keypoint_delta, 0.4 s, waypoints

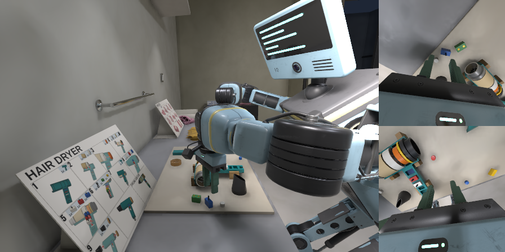R 152 281 846, 0 100 0, 29 0 96, 41. L 51 331 547, 0 100 0, -41 0 91, 38. Base. Camera 424, -1 23 97, 100 5 0

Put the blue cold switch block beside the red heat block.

R567461647480500510517501491 L494523509498499501497500500 B500500500
